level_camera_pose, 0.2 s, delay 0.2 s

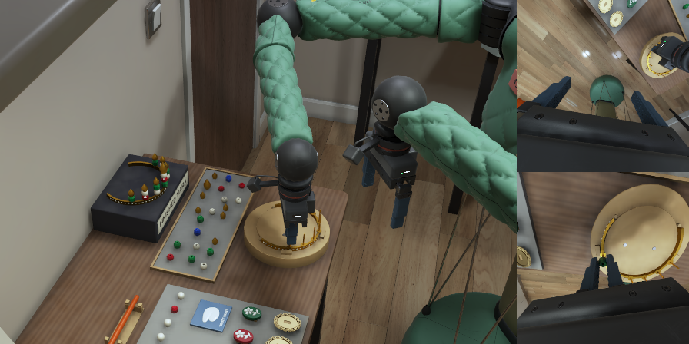R 100 1071 1145, 0 100 0, -8 0 100, 15. L 247 827 983, 0 100 0, -31 0 95, 110. Base. Camera 1948, 2 62 79, 100 -3 0
R525768536500600500492500600015 L562707496500600500469500595110 B500500500

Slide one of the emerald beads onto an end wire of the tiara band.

R525772536500600500492500600009
